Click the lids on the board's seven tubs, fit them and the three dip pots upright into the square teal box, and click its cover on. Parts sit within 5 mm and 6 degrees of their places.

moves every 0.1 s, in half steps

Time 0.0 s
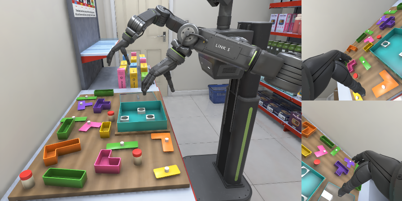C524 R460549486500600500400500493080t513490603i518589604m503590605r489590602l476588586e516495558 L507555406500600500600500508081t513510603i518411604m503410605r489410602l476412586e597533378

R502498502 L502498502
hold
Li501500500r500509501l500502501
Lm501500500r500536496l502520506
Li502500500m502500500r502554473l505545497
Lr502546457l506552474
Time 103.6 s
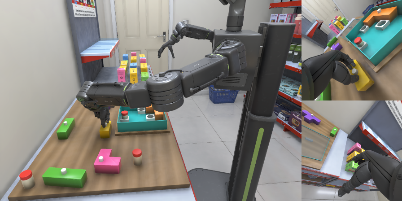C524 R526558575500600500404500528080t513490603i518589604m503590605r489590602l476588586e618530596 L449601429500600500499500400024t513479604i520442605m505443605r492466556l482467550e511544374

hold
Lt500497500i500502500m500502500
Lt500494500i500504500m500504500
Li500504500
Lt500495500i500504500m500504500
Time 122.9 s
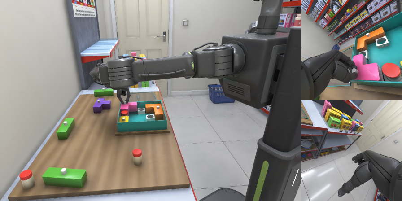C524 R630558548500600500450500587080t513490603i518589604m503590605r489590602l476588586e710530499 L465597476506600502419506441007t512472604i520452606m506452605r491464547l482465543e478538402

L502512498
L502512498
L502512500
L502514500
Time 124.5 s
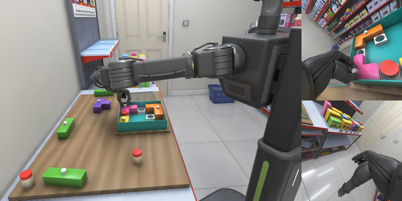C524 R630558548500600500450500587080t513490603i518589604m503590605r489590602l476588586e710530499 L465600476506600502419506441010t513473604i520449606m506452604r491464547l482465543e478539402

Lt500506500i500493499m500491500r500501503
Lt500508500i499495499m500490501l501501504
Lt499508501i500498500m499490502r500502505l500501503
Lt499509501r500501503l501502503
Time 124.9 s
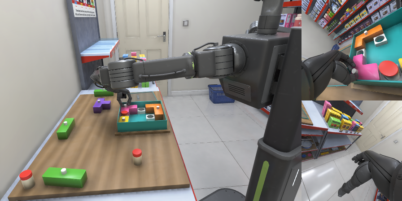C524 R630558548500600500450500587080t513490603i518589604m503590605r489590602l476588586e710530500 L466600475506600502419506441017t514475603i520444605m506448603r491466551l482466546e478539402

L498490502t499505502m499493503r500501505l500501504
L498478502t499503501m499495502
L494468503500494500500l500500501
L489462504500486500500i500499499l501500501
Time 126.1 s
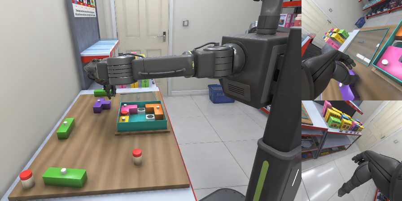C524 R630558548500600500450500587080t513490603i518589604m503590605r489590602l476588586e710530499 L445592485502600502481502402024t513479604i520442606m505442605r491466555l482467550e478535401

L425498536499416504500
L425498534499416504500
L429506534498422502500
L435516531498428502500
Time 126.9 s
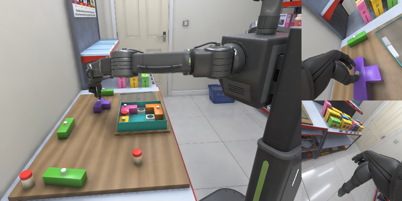C524 R630558548500600500450500587080t513490603i518589604m503590605r489590602l476588586e710530499 L426596494501600500549499413024t513479604i520442606m505442605r491466555l482467550e478534414

hold
L502500498500500502500
hold
hold
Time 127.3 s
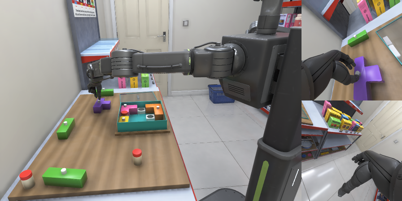C524 R630558548500600500450500587080t513490603i518589604m503590605r489590602l476588586e711530499 L426597494500600500549500413024t513479604i520442606m505442605r491466555l482467550e478534414

hold
L501508496
L501518496500500502500
L501524496
L503526495t500498500i500504500m500503500
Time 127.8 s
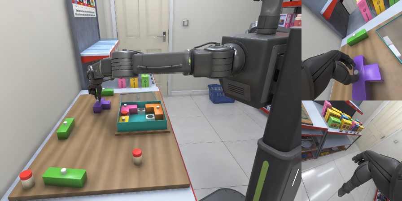C524 R630558548500600500450500587080t513490603i518589604m503590605r489590602l476588586e710530499 L426599494500600500549500413024t513479604i520442606m505442605r491466555l482467550e478535414

Lt500495500i500506500m500505500
L502508498i500507500
Lt500496500i500507500m500505500
Lt500496500i499507499m500505500
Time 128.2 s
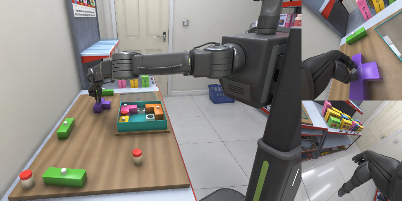C524 R630558548500600500450500587080t513490603i518589604m503590605r489590602l476588586e710530499 L426601493499600500549500413013t513474604i520449606m505447605r491466555l482467550e479536415

Li499507499m500505500
Lt500498500i499502499m500505500
Lt500501500
Lt500493498i499504498m500502498l500500499
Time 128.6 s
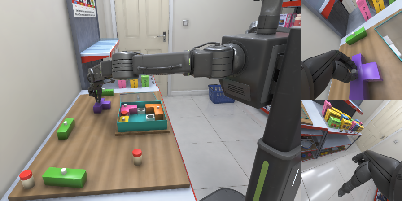C524 R630558548500600500450500587080t513490603i518589604m503590605r489590602l476588586e711530499 L426601493499600500549500413010t513474605i520452605m505452606r491466555l482467550e479536415

Lt501487496i499507498m500504497r500500498l500500498
L502496498
L502486500r500500497l501500498
L502470500t501489497l501499498e500482498
L502442498r500500498e498470490
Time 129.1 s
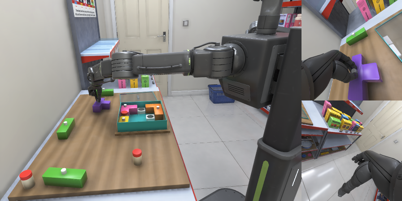C524 R630558548500600500450500587080t513490603i518589604m503590605r489590602l476588586e710530499 L426600493499600500549500413008t513472604i520453606m505452605r491466553l483467547e478535414

L506418497500502500500r500500498l500500498e499462484
L517408491500510500500e497464472
L532414486500522500500r500500498l500500498e499472460
L556438473500540500500t502488496i498507497m500505498r500500498e498482445
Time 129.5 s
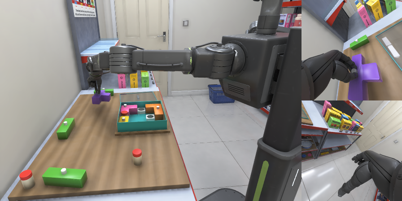C524 R630558548500600500450500587080t513490603i518589604m503590605r489590602l476588586e710530499 L428586493499600500545500411008t513472604i520453606m505452605r491466551l482467546e478529410

L579464463500558500500t502486495i498508497m499506497r500499498l500499498
L599482455500570500500t502485495i498509497m499507497r500499498
L609492451500578498500
L614496448500582498500l500499499
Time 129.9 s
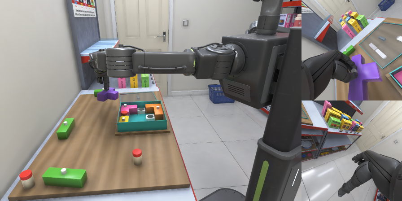C524 R630558548500600500450500587080t513490603i518589604m503590605r489590602l476588586e710530499 L443582486498600500511500401007t513472604i520453606m505452605r492465548l482466544e478529397

L616498448500584498500r500499499
L616500448500584498500
L616498448499584496500
L616498448499584496500
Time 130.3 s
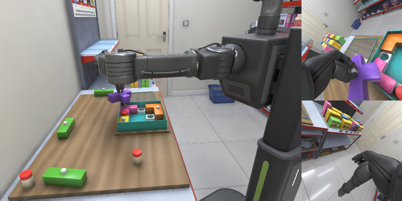C524 R630558548500600500450500587080t513490603i518589604m503590605r489590602l476588586e710530499 L462582478498600500464500407007t513472604i520453606m504452605r492465547l482465543e480531389

L616500448499584496500
L609504451500578498500
L599512455500572498500
L577518465500556498500e498500500
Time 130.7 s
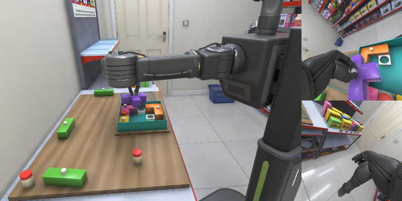C524 R630558548500600500450500587080t513490603i518589604m503590605r489590602l476588586e710530500 L480583470499600501426500432007t513472604i520453606m504452605r492465547l482465543e480531385

L552522476498538498500e497500505
L530518486498522498500e497500507
L515510491500510498500e497500505
hold
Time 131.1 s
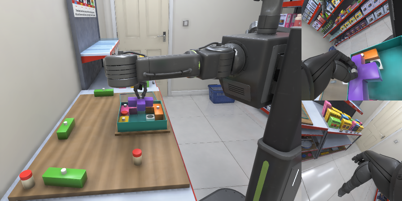C524 R630558548500600500450500587080t513490603i518589604m503590605r489590602l476588586e710530499 L487586467499600500416500446007t513472604i520453606m504452605r492465547l482465543e480531385

hold
hold
hold
L500498500498500498500
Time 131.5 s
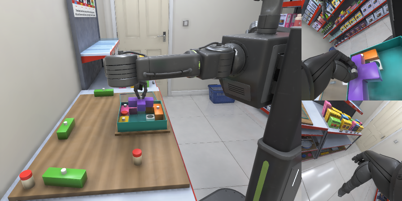C524 R630558548500600500450500587080t513490603i518589604m503590605r489590602l476588586e710530499 L487586467500600501416500446007t513472604i520453606m504452605r492465547l482465543e480531385

L500500498495500495500
L500502498492500489500
L500506498494500489500
L502510498
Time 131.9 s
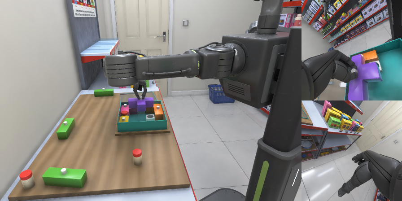C524 R630558548500600500450500587080t513490603i518589604m503590605r489590602l476588586e710530499 L487587467505600497416503446007t513472604i520453606m504452605r492465547l482465543e480531387

L502512498
L502514498
L502512498
L502512498
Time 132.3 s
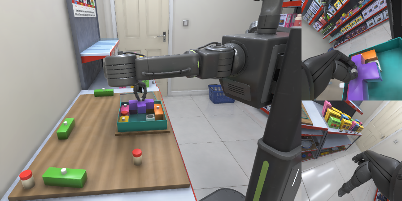C524 R630558548500600500450500587080t513490603i518589604m503590605r489590602l476588586e710530499 L487589467506600497416503446007t513472604i520453606m504452605r492465547l482465543e480532387

L502512498
L502514498
L502512498
L502512498i498509496m500505498r500499499
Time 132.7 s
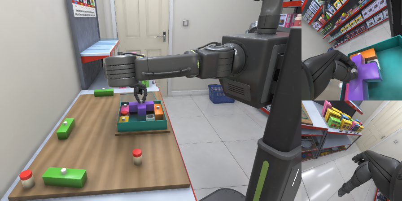C524 R630558548500600500450500587080t513490603i518589604m503590605r489590602l476588586e710530499 L487591466506600497416503446007t513472604i520453606m504452605r492465547l482465543e480532388

L502512498
L500512498
L500512498
L500512500
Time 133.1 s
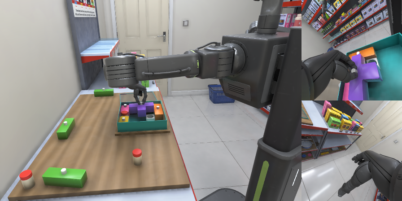C524 R630558548500600500450500587080t513490603i518589604m503590605r489590602l476588586e710530499 L487594466506600497416503446007t513472604i521453605m505452605r492464547l482465543e480533388

L502514500
L502512500
L502512498
L502512498
